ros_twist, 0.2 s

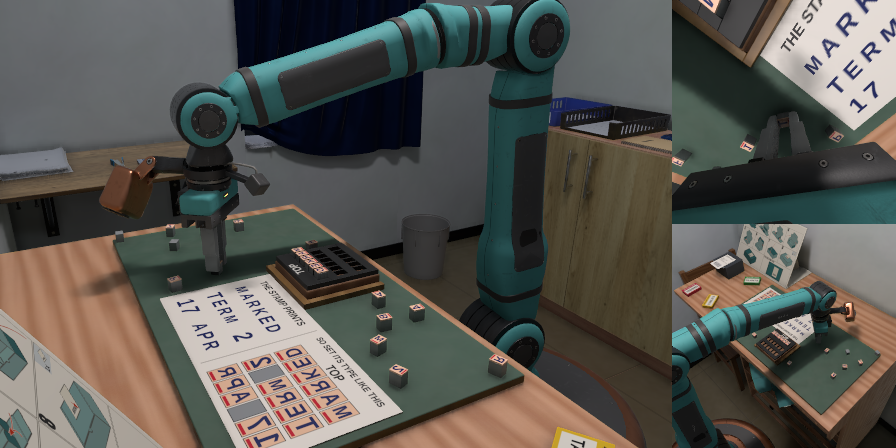R 551 -283 33, 0 0 -100, 90 44 0, 16. Camera 1077 360 404, -74 -57 -36, -61 79 0

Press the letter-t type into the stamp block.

twist: {linear: {x: 0.002, y: -0.001, z: 0.039}, angular: {x: 0.00, y: 0.00, z: 0.00}}
gripper: {position: 0.000}
